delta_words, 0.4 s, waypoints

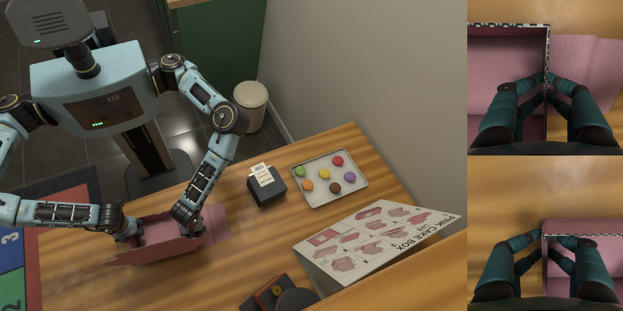R -351 977 190, -1 100 0, 96 1 27, 5, tips 18 -11 128, 19 10 129, -19 10 129, -19 -10 128. L -133 989 208, 0 100 1, 97 0 26, 0, tips 18 5 130, 19 -7 130, -19 -6 130, -19 7 130. Base. Camera 1795, 1 89 46, 100 -2 0

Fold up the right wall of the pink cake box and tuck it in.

R right 0 tipaway 1 tipright 1 close 5t500501500i500492496m500493497r500504498 L down 8 away 1 tipaway 0t500492497i500511495m500511495r500490495 B500500500
